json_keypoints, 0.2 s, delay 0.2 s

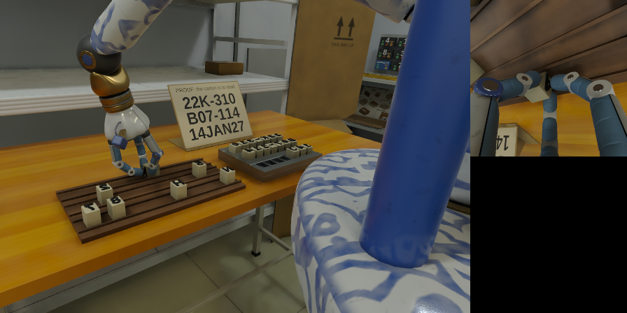R 359 471 32, 18 -21 -96, 37 92 -13, 17, tips 0 -20 146, 10 6 144, -15 11 146. Base. Camera -266 293 315, 93 -3 -37, -2 -100 5
{"arm": {"points": [337.0, 496.7, 147.5, 352.0, 454.5, 34.6, 365.7, 488.4, 29.8], "thumb": [0.0, -19.5, 146.0], "index": [9.9, 5.6, 143.5], "middle": [-15.0, 10.9, 145.8]}, "base": [0.0, 0.0, 0.000]}

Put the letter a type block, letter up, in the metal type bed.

{"arm": {"points": [346.8, 486.1, 162.6, 355.6, 461.6, 45.0, 363.4, 481.3, 43.4], "thumb": [0.0, -14.4, 144.3], "index": [8.6, 4.5, 142.7], "middle": [-10.8, 5.2, 143.6]}}
